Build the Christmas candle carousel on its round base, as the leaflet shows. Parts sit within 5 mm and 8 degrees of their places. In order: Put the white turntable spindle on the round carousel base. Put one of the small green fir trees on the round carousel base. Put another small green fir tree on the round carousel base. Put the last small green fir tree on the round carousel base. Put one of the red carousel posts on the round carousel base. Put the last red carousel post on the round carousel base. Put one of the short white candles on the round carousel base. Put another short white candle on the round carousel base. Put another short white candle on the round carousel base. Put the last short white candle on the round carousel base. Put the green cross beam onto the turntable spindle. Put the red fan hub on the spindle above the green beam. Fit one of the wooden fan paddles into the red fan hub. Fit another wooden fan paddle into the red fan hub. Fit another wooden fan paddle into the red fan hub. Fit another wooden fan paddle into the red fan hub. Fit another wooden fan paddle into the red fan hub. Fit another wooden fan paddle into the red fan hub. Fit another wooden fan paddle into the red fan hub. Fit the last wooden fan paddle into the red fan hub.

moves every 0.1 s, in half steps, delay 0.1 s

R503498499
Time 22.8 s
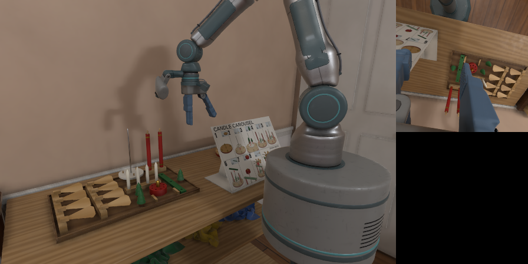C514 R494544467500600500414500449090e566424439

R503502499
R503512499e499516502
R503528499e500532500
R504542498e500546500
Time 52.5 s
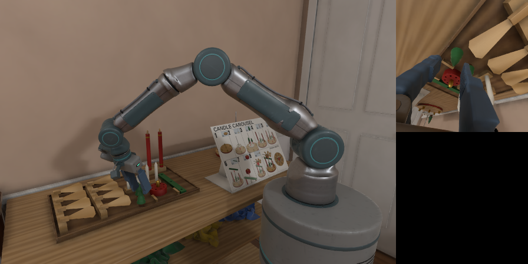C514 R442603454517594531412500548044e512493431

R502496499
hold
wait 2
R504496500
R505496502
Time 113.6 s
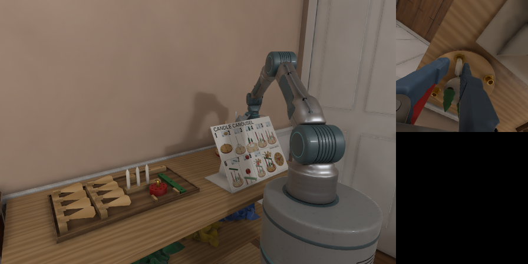C514 R582597591501600500445500416028e588488507

R496398493
R487388487500498500500
R470392476500496500500
R447416458500492500500
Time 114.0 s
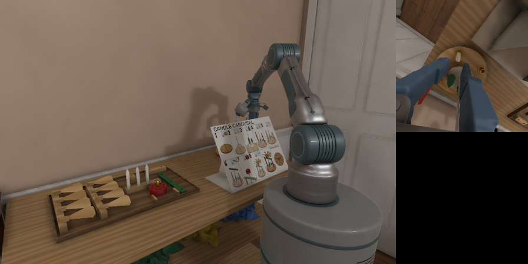C514 R580576589501600500446501416028e587480499

R425444441500488500500
R412474429498484501500
R407492427498484501500
R406506426500484500500
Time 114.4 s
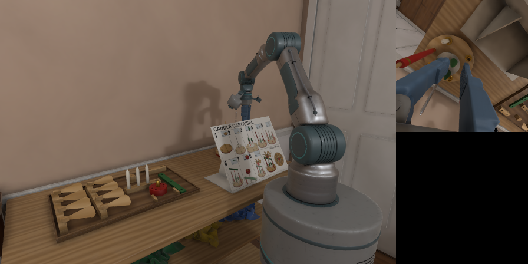C514 R563569576501600500455500411028e581472489

R404510425500486500500
R407512424500484500500
R406512425498484501500
R407514425499484503500
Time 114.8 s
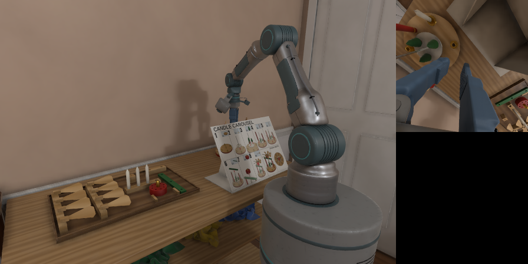C514 R544572562501600501465501406028e574468481

R407514426499486503500
R408514428501486502500
R408512426501484502500
R408514426499484502500
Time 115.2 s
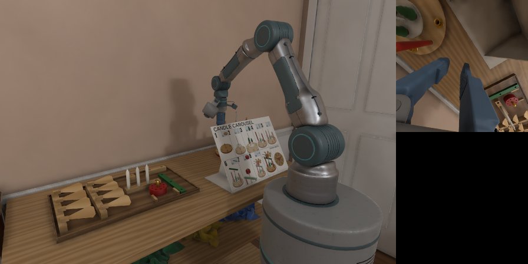C514 R525575548501600501475501403028e567466475

R409514426498484500500
R408514426498486500500
R408514426498484502500
R408514426498484502500
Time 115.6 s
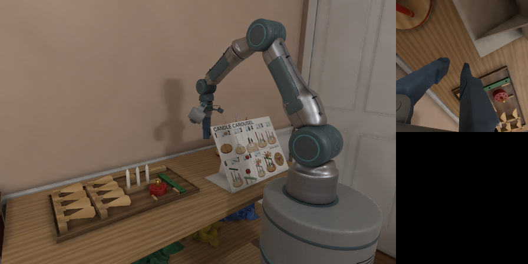C514 R506579533501600501485501401028e559467470

R409514428500484502500
R407512428500486502500
R409514428500486502500
R409514427498484502500
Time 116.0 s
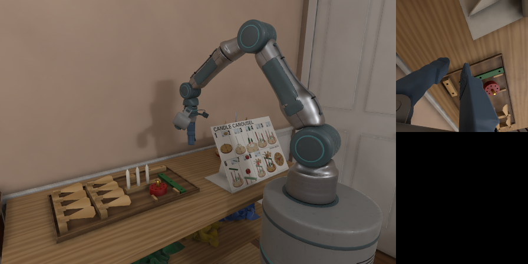C514 R488582519501600501496501400028e550469466

R409514427498484502500
R409514429498484502500
R409512428500486502500
R411512428500486502500
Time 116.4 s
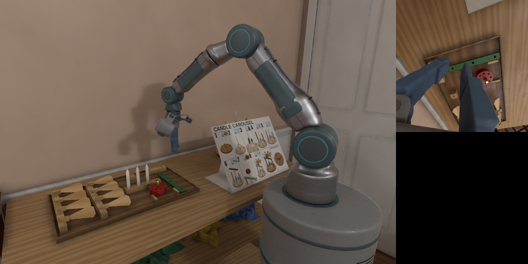C514 R469585504500600501507501400028e539474461

R411514428500484502500
R414514432500484502500
R419512436500486502500
R437508448498490502500
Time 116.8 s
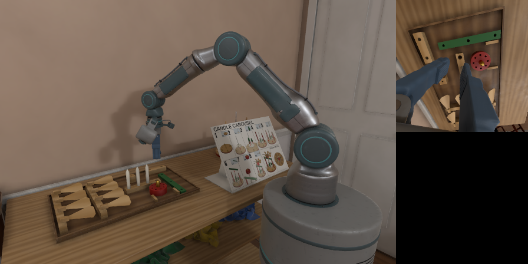C514 R451588491500600501517501401028e528480457

R456504464498492502500
R479500484
R495498493
hold
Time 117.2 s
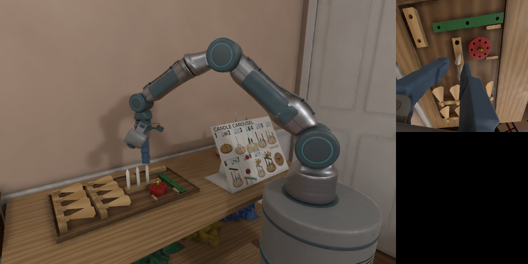C514 R444589486500600500520500402028e524483455

hold
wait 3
R506496501
R505496503
hold
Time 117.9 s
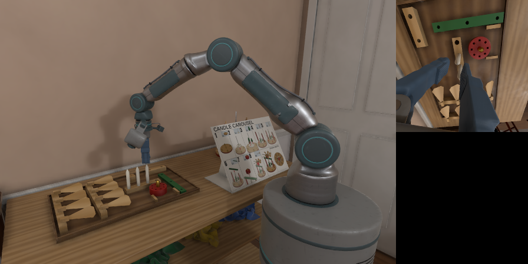C514 R445589486500600500520500402028e525483455

hold
hold
R504516499
R504536501
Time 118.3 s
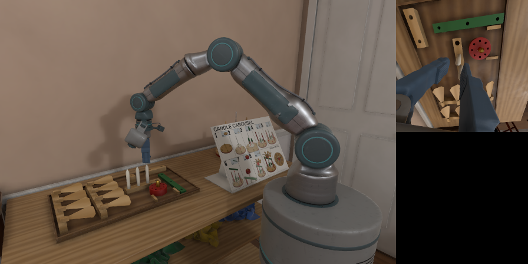C514 R445590486500600500520500402028e524483455

R504552501
R502552502
R502542502
R502530502
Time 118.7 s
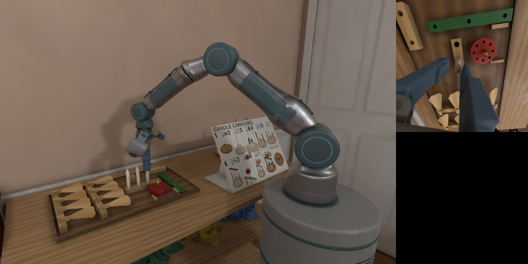C514 R445601487500600500520500402028e521488457

hold
R504502501
hold
R502498498
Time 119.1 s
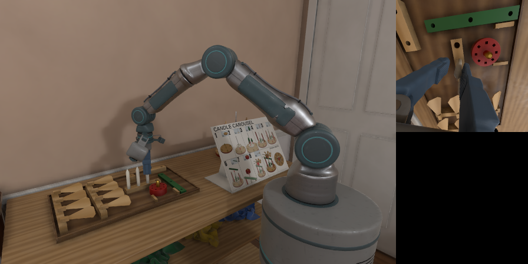C514 R445603487500600500520500402028e520489457

hold
hold
R504496501500500500473
hold
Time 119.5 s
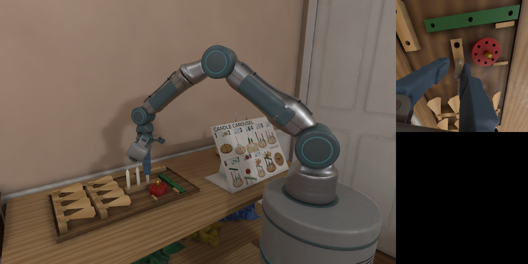C514 R445603487500600500520500402027e520489457

hold
hold
R502492498
R502470498
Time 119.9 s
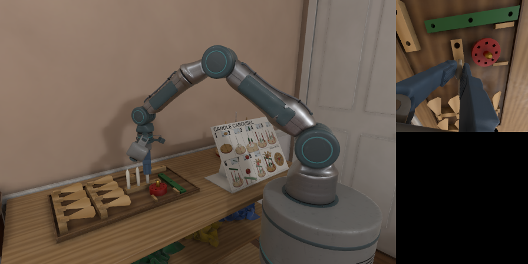C514 R445603487500600500520500402012e520489457

R505448505
R526446532500508500500
R550462562500514500500
R567480584500520500500
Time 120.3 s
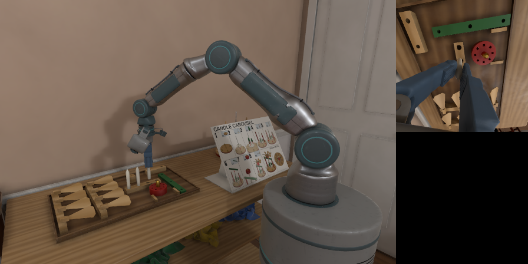C514 R449594493500600500516500401012e526484459

R573490591500522500500
R573494594500522500500
R575496594500522500500
R576494595502522498500
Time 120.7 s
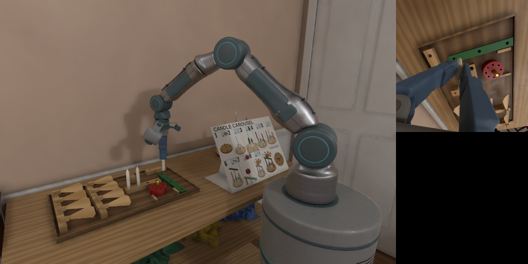C514 R464593512499600499501499400012e533481468

R576494594502524498500
R576494593502522500500
R576494594500522500500
R576494594500522500500
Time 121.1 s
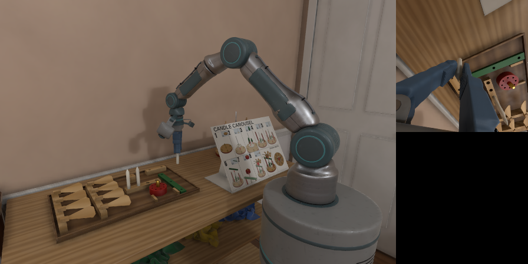C514 R479593531499600499485499401012e540481476

R573494594502524498500
R574494593502522500500
R575494595502522500500
R577496595502522499500
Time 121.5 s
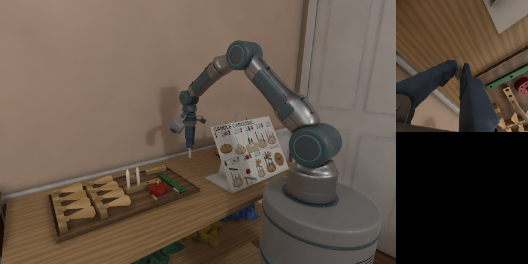C514 R493592550499600499469499405012e547483485

R575496593502524499500
R573494594502522499500
R574494593500522500500
R574494593502522499500
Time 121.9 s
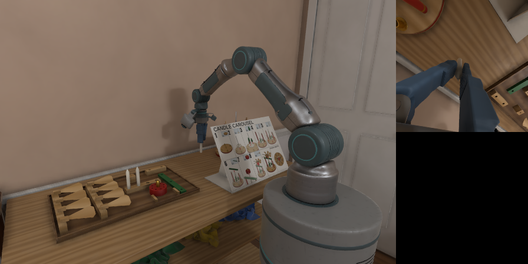C514 R508591569499600500455499411012e553487495

R574496592502522499500
R574496594502522499500
R572496594502522499500
R571496592502522499500
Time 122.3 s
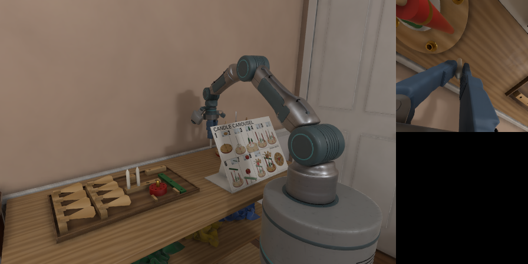C514 R523591588500600500441499419012e559496506

R567496585502522499500
R552506566500516500500
R534516542502510499500
R516516518
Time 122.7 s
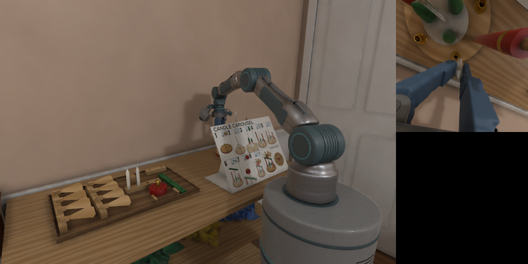C514 R534592602500600499432499426012e564508515

R506504503503502500500
hold
hold
hold
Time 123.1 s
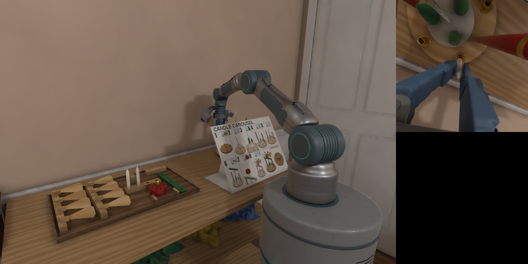C514 R535593603500600500432500427012e564508515

hold
R499498496
R497498494
R495498494
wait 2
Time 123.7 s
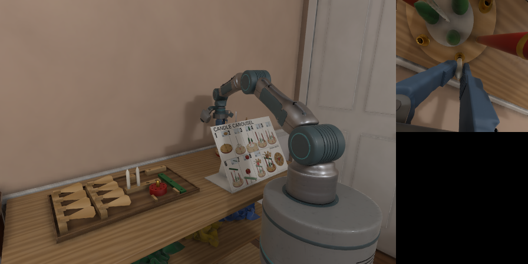C514 R534593603500600500432500427012e564508515

hold
R501500499499500499500
R500504500497500497500
R500506500
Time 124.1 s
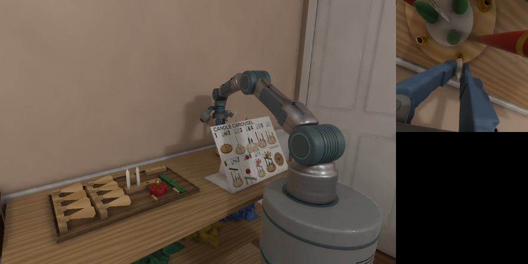C514 R534594603501600499432500427012e564510516

R499504499
R500502497
R500506497
R500508497
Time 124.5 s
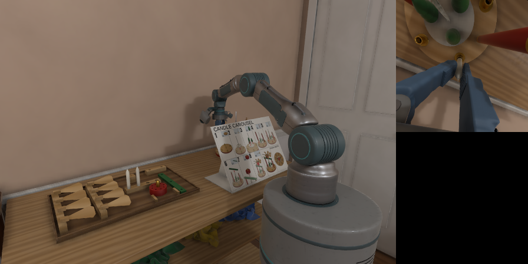C514 R534596603501600499432500427012e563511516

R500510497
R502512496
R500516494
R499516496
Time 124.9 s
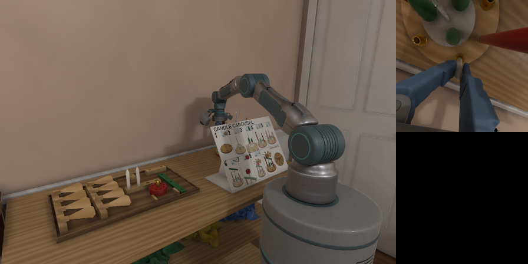C514 R534599603501600499432500427012e563512517

R500516497
hold
R500502497
hold
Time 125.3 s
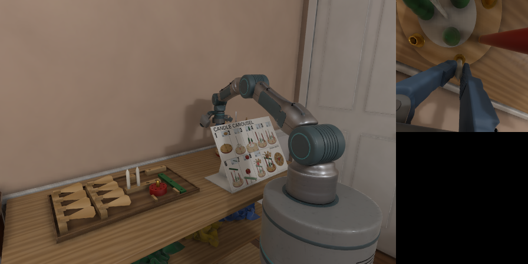C514 R534601603501600499432500427012e563512517

hold
R500500497500500500516
hold
hold
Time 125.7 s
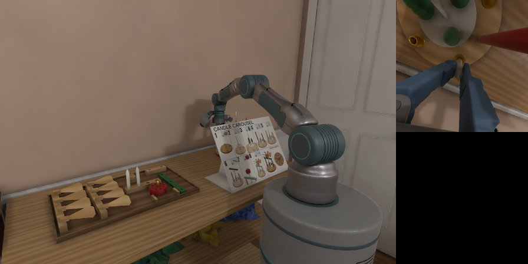C514 R534601603501600499432500427022e563513517

hold
R500482494
R497462494
R486440483501498499500
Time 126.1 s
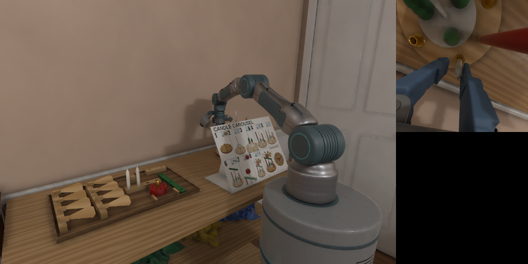C514 R534598603501600499432500427029e563511516

R471432464503492500500
R451442439501486501500
R438466419503482503500
R427488407503480503500
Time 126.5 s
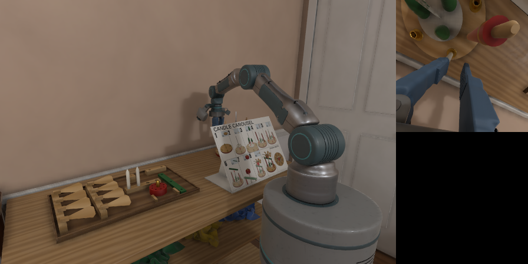C514 R525588593500600501438501422029e560499508

R424494404502478503500
R423494405501478504500
R424494404502480506500
R425494405501480506500
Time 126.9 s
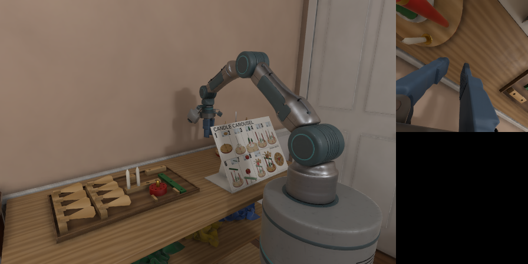C514 R510588574497600502450501413029e555487496

R425492405501478506500
R426494406500478504500
R424494405500478504500
R424494404500478504500
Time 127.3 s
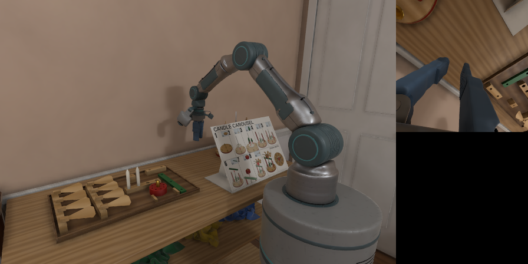C514 R494587556494600503464501407029e550481486

R425494405500478506500
R427494404502478506500
R426494405502480506500
R426494405500480506500
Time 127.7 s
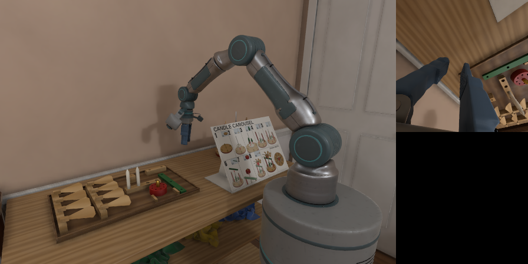C514 R479586537490599503478501402029e545477476

R427494405499478506500
R426494406499478506500
R426494405499478506500
R426494407499478506500
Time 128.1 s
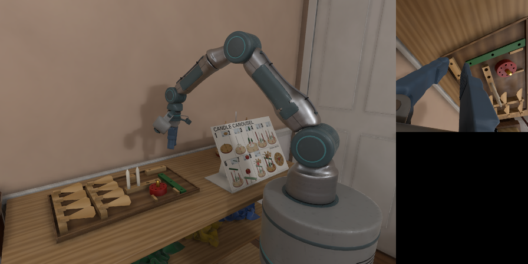C514 R463586518487599502493501400029e539476468

R426494407498478506500
R426492406498478506500
R427494405498478506500
R428494404500478506500
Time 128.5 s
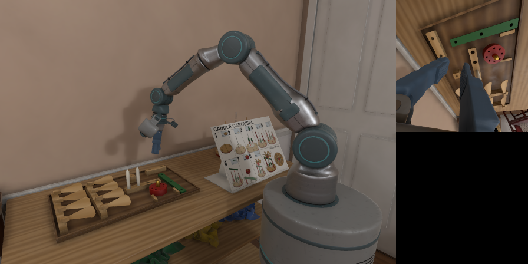C514 R448585499483599499509500400029e533478460

R428496405499480506500
R427494406499480506500
R428498409497480506500
R440508423497482505500
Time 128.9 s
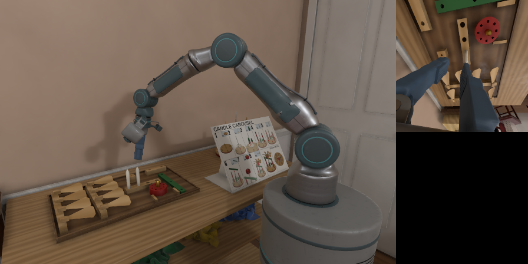C514 R433585480481598496523500403029e526481453

R459524445499486504500
R481526472
R495514488
R501500498
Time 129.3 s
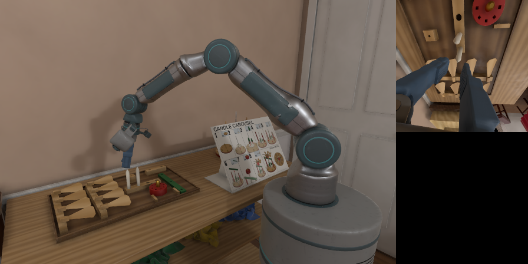C514 R426590473480598495529501404029e521485451

hold
hold
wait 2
R506496502
R508496502
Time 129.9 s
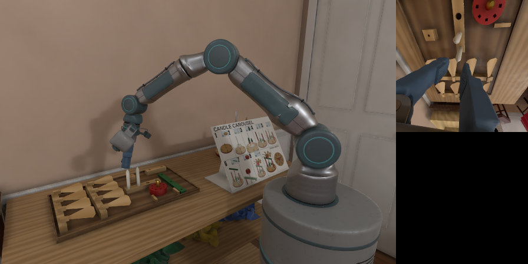C514 R426589473480598494529500404029e521485451

hold
hold
hold
R502516501
R504536501
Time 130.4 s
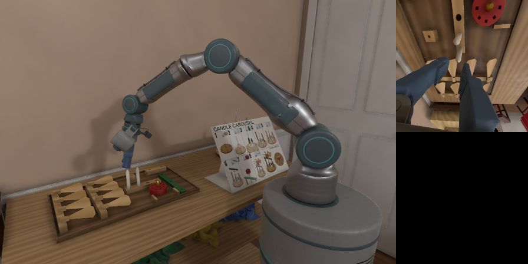C514 R427589473480598494529500404029e521485451

R503552503498500501500
R503550503
R503540505
R501528502
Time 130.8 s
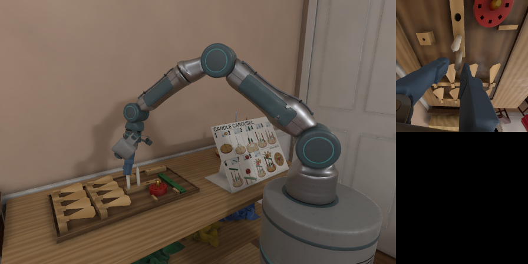C514 R427600474479598493529499404029e518489453

R502514501
hold
hold
hold
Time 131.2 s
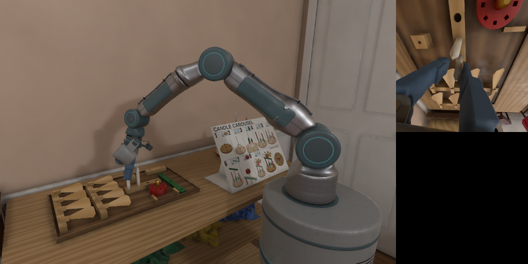C514 R427603474479598493529500404029e518490453

hold
R502496501500500500472
hold
hold
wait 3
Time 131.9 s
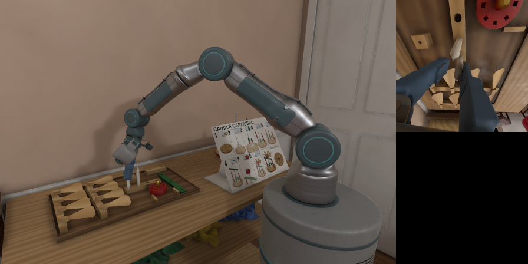C514 R427603474479598493529499404029e518490453

hold
hold
hold
hold
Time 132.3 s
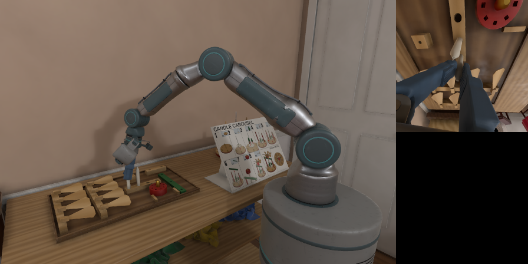C514 R427603474479598493529500404012e518490453

R502492499
R502470499
R504440499
R506408502
R508392509
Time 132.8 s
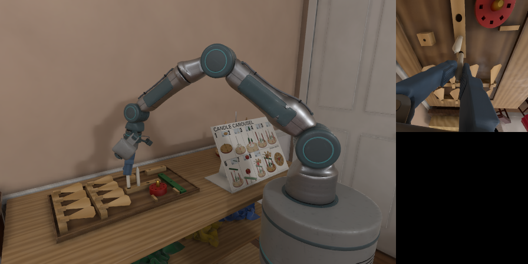C514 R427593474479598493529500404012e521486452

R517388526500506500500
R530398546500512500500
R545418571500518500500
R554438588500522498500
